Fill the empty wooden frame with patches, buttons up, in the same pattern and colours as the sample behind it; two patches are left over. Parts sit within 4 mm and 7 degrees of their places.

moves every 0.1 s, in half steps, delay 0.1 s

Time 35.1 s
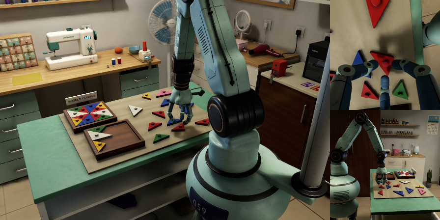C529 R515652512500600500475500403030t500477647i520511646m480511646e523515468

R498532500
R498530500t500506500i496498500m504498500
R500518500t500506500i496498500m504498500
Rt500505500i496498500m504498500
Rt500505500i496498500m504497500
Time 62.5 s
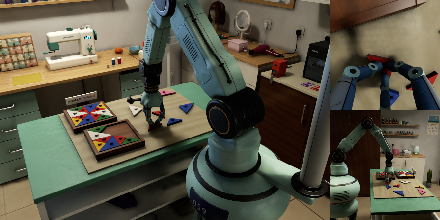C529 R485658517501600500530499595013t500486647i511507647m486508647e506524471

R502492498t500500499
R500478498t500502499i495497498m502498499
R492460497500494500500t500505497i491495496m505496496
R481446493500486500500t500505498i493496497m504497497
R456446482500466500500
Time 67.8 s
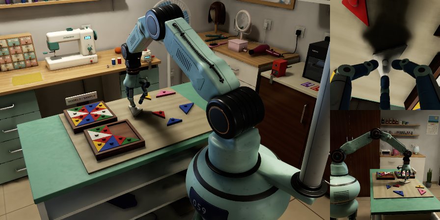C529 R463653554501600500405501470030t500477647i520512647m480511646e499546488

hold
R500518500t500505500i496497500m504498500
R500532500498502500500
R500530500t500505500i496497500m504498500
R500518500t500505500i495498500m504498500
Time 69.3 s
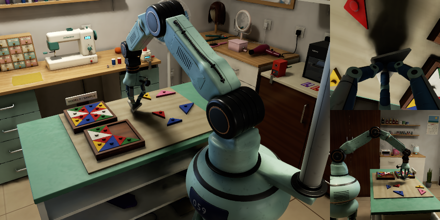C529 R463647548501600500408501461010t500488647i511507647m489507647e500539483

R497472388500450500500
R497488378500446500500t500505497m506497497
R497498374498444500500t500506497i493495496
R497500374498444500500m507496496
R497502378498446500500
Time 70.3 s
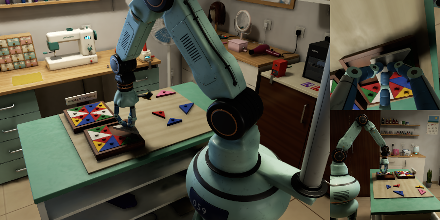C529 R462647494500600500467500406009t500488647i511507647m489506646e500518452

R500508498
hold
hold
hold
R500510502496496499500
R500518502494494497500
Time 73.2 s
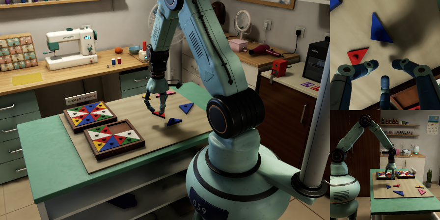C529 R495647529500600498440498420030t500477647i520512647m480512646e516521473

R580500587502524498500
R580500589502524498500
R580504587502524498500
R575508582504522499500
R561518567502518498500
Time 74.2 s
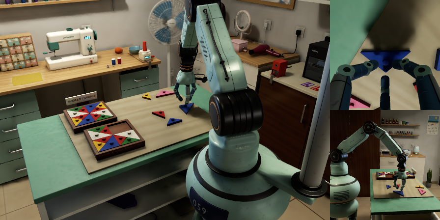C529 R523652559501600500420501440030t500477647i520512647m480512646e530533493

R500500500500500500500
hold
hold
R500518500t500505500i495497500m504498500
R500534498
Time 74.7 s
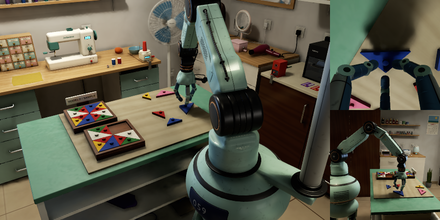C529 R523654559501600500420501440029t500478647i520511647m481511646e529534493

R500532500t500505500i495497500
R500518500t500505500i495497499m504497500
R500508500t500505500i495497499
Rt500505500i495497500m504497500
Rt500505500m504498500
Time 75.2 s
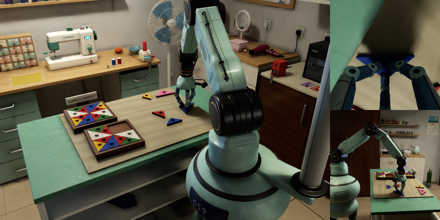C529 R523658559501600500420501440013t500486647i513507647m486508646e529536495

R500500500t500505500i501500500m504498500
R500490500t500500499m504498500
R498474498t500504498i495497497m504498498
R489454492498498500500t500505497i490494496m505496496
R474440483t500505498i492496497m503497497
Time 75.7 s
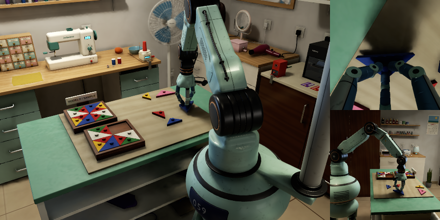C529 R522653558501600500420500440010t500488647i512507646m489507647e529533493

R445444464500498500500
R418458447i495497497m504498498
R398476434500498500500i495496497m505498498
R393492429
R389498428498496502500t500505498i494495497m506497497
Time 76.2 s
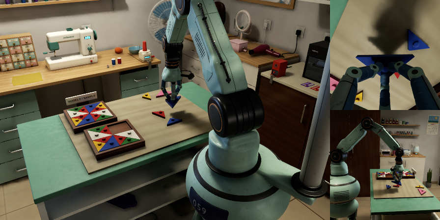C529 R503643546501600500421501439010t500488647i511507647m488507646e521526482

R389500428
R389500428500496500500t500506497i493495496m507497496
R387500426
R389500426498498502500m506497497
R389500428498496502500
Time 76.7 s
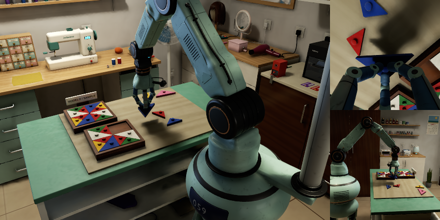C529 R473643526501600500423501437009t500488647i511507647m489507646e507523470

R392502431
R400506434500498502500
R416512445500498502500
R440518459
R467518480
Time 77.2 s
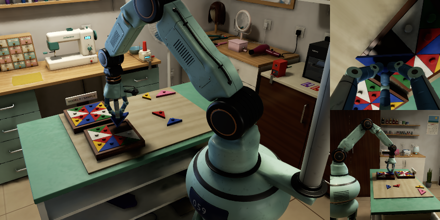C529 R446646508501600500424501435009t500488647i511507647m489507646e493527461

R487514494
R498508500
hold
hold
hold
R502510502494500499500
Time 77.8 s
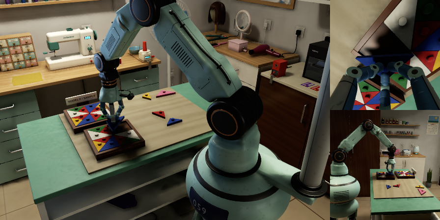C529 R444648507501600500424501435009t500488647i511507647m489507646e491528461

R502518502490500498500
R502522502492500499500
R502522502
R498518502
R498514502
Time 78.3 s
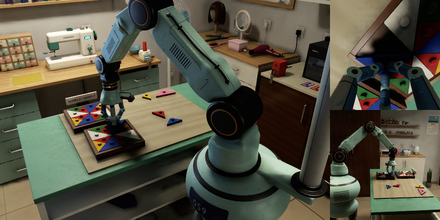C529 R445653508502600495424498435009t500488647i511507647m489507646e489532464

R498508502
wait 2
R500500500t500504498i494496497m504497498
Rt500501499i498499499m501499499
Rt500499500i501501500m499501500
R500498500t500497500i503502500m497502500
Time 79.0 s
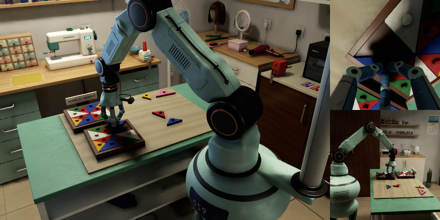C529 R444654508502600495424498435011t500487646i512507647m488507646e489533465

R502486502t500495500i504502500m496503500
R503472509t500490500i508504500m492505500
R511468530502494500500i506503500m494503500
R520472558502488498500t500495500
R531482591504484499500
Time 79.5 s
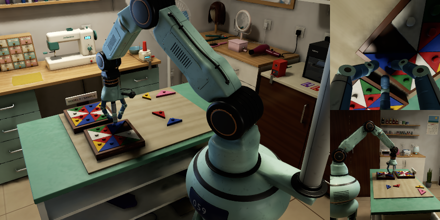C529 R447648515502600496427499432029t500477646i519511647m481511646e492531466

R539492612504478501500
R542498621506476501500
R543500625506476501500
R545500628506476501500
R543500627506476501500
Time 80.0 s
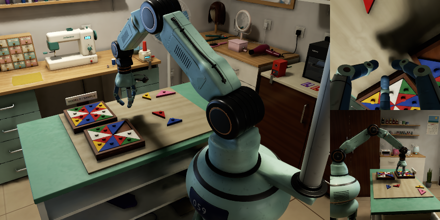C529 R458646547502600500443501418029t500477646i520512647m480511646e498541483

R543500627508474501500
R545500628508474503500
R544504623506476503500
R542508621506478501500
R533518601506482501500
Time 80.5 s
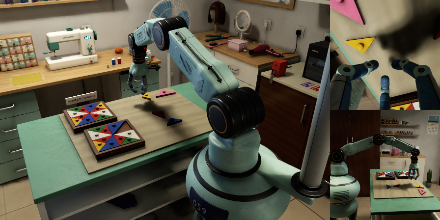C529 R470647581499600504464504407030t500477646i520512647m480511646e506564502

R522526571506486503500
R512526539504492503500
R504520515
R499512504
hold
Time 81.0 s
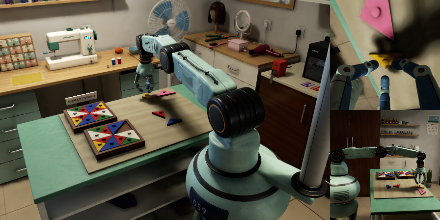C529 R473653591498600506470505405030t500477646i520512647m480511646e509583508

hold
hold
R500516500t500505500i495497500m503498500
R500534500
R498532502t500505500m503498500
R498518502t500505500i495497499m504498500
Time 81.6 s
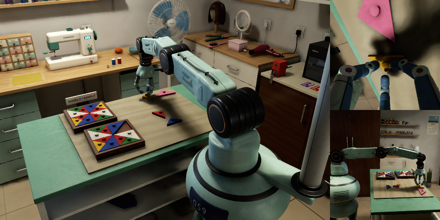C529 R473657591498600506470505405022t500482646i516509647m483510646e509586508

R500506500t500505500i495497499
Rt500505500i496497500m504498500
Rt500505500i497498500m504498500
R500500502t500499500i501500500m504498500
R500490502m504498500
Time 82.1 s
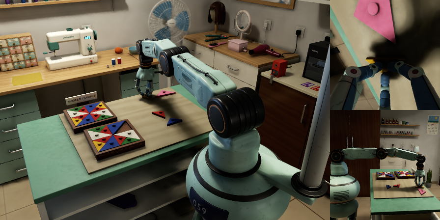C529 R473658591498600506470505405012t500487647i512507647m487507646e509586508

R498476498m504497500
R498456489t500505498i496498498m502498498
R496442479500498498500t500508498i493496497m504497497
R490446454500496498500t500506498m503499497
R484456428500494500500i495497498m504498498
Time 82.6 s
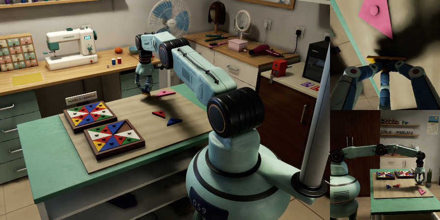C529 R472649588498600507471506405009t500488647i512507646m490506646e507568504

R482470404500492500500i495496498
R479484387498490500500t500505498i494496497m505497497
R478496381498490500500i493495497m506497497
R476502380498490500500
R476502380498492500500
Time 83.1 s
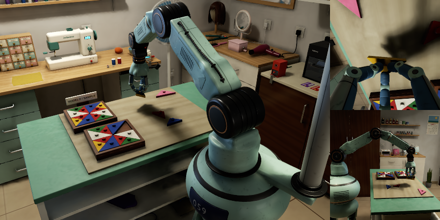C529 R466643560497600507479506402009t500488647i511507646m490506646e503538485

R476502380498492500500
R476502380498490500500t500506497
R476502380498490500500t500505498i494496497m505498498
R477502384498490498500t500506497i493496496m505498497
R477504386498490500500
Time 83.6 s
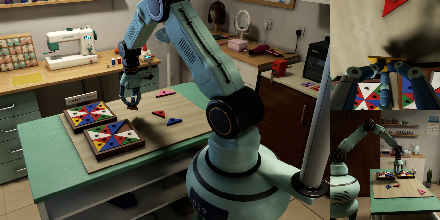C529 R460643528496600507487506401009t500488647i511507647m490506646e500525466

R480510405498492500500
R486518429498494500500
R491520458t500503498i496496497m504499498
R497518483m504499499
R498510498
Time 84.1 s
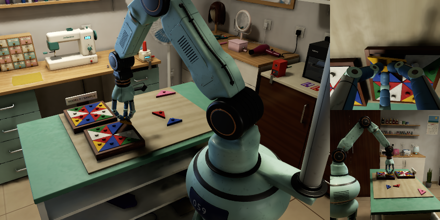C529 R456647508496600506493506400009t500488646i511507646m490506646e498522459

hold
hold
R500502500506492503500
R500506500511486506500
R500510498509490506500
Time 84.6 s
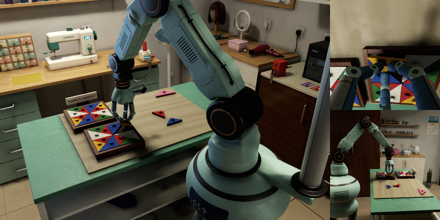C529 R456648508495600507495507400009t500488646i511507646m490506646e498522459

R500512498
R500516500
R500520502
R501518504
R501514504
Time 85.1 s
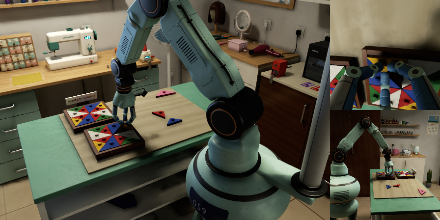C529 R456652508493599511499511401009t500488646i511507646m490506646e497523459

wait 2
Rt499504499i494496498
Rm505499498
Ri495497498m504499498
Rt500501499i499499499m501499499
R500500500t500499500i501500500m499500500
Rt500496500i503501500m497501500
R502498500t500495500i505502500m496503500
R502488502t500491500i509505500m492505500
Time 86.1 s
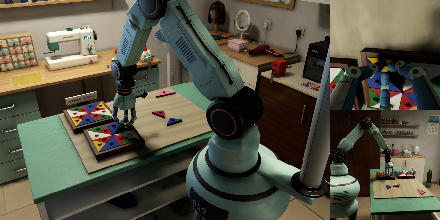C529 R456653509493599511499511401013t500485647i512508646m488507646e497523460

R503476505500502500500i507503500
R519472518498510498500i504502500
R538474537496520497500
R559482557494532497500
R573490569492540497500
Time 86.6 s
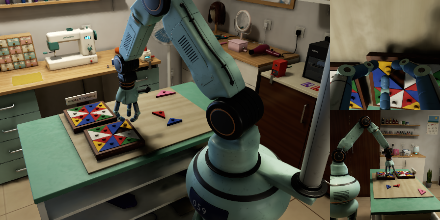C529 R462647515495599510489509401029t500477647i520512646m480512646e502521462

R580496579492546497500
R583500581492546497500
R585504582492546497500
R582508577492544497500
R566518562494536499500
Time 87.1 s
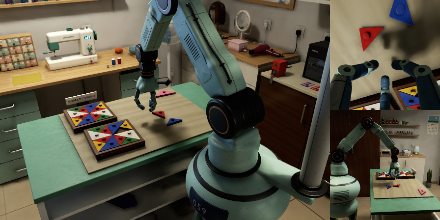C529 R484647535500600503449503414030t500477647i520512646m480512646e511526477

R547524547496526499500
R524524524498514500500
R508518510
R502510500
hold
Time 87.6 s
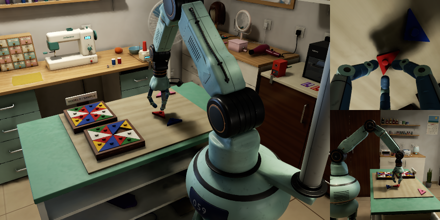C529 R493652544500600500436500423030t500477647i520512646m480512646e513530483

hold
hold
R498518500500502500500t500505500i496498500m504498500
R498534500
R500532500t500505500i496498500m504497500
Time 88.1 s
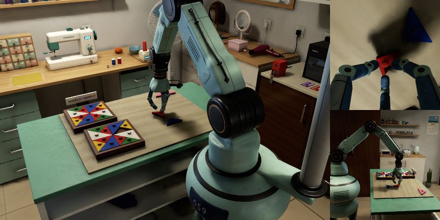C529 R493656543501600500435500424024t500481647i517510646m483511646e513532485

R500518500t500505500i496497500m504497500
Rt500505500i496497500m504497500
Rt500505500i496497500m504498500
R500502500t500505500i496497500m504498500
R500500500t500501500i496498500m504498500
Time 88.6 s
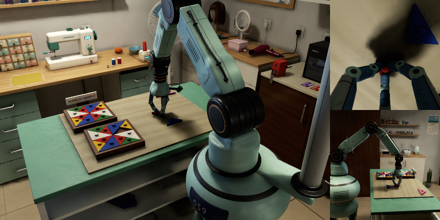C529 R493658543501600500435500424012t500487647i513507647m488507647e512533486

R500490500t500501499i499499499m501499499
R498476498t500505498i495497497m505497497
R493456493500494500500t500507497i493496496m507496496
R485444483500486500500i493496496
R464446459500468500500
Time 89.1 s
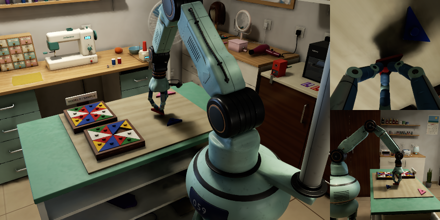C529 R491650542500600500439500421010t500488647i512507647m489507646e513528481

R442456437500452500500
R426472420500440500500
R420488413498434500500
R418498413498430500500
R418502413498430500500
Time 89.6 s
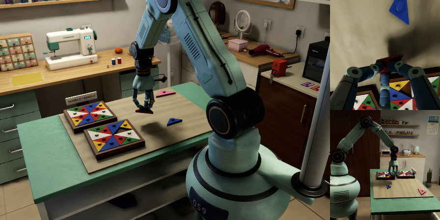C529 R472643521501600500490500400010t500488647i512507646m489507646e505521466

R420504413498432502500
R425506418498438502500
R440512435500450500500
R458518452500462500500
R476518474498478502500
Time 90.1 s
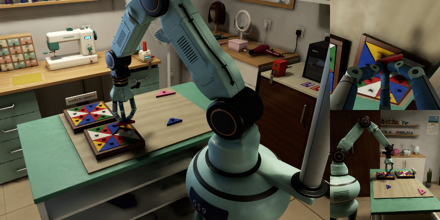C529 R454646502501600500541500409010t500488647i512507646m489507646e497522456

R491514492
R500508500
hold
hold
hold
R500508502502500500500
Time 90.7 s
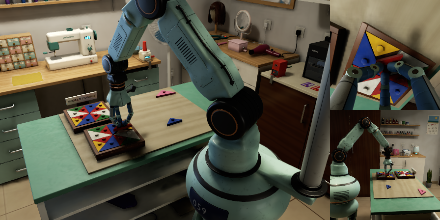C529 R453648500501600499544499410010t500488647i512507646m489507646e496523457

R499518504504500503500
R500522502
R500522500
R500518500
R500514500
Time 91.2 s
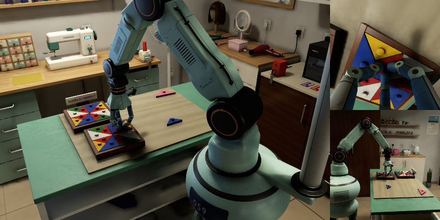C529 R453653501499600501544501410010t500488647i512507646m489507646e494525458

hold
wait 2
Rt500504498i496496498m505498498
Rt500501499i499499499m502499499
R500498500t500499500i501501500m499501500
Rt500497500i503502500m497502500
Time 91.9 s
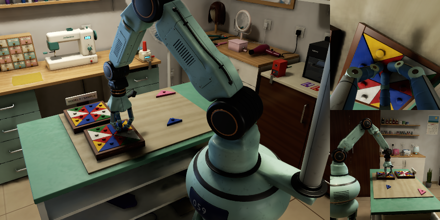C529 R453654501499600501544501410010t500488647i512507646m488507646e493525459

R500490500t500495500i504503500m495502500
R500476500t500483500i514508500m486508500
R500458500t500473500i523513500m477513500
R500444500t500476500
R502426498
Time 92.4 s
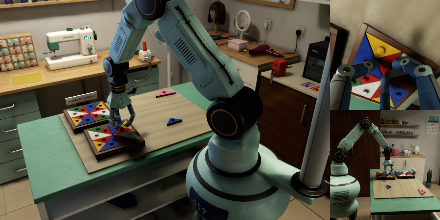C529 R453647501499600501544501410051t500466647i529517647m472516647e497521456

R507414493
R519408483
R531416473
R543444463
R550478458
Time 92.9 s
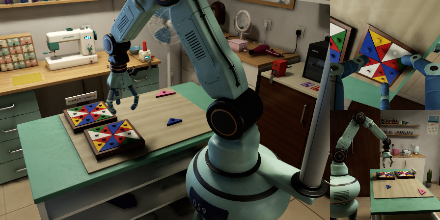C529 R457627498499600501544502410070t500457647i537522646m463521647e507512447

R543496465
R531500475
R517500487
hold
hold
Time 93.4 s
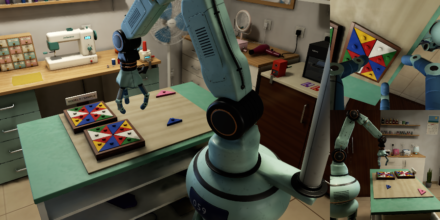C529 R467623490499600501544501410070t500457647i537522646m463521647e515507439

hold
hold
hold
hold
hold
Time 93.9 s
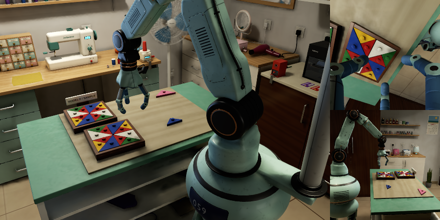C529 R467623490499600501544501410070t500457647i537522646m463521647e515507439

hold
hold
hold
hold
hold
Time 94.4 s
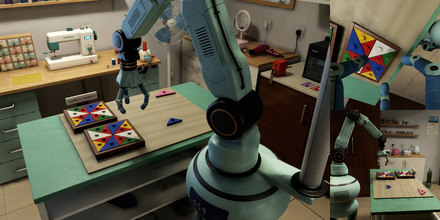C529 R467623490499600501544501410070t500457647i537522646m463521647e515507439

done
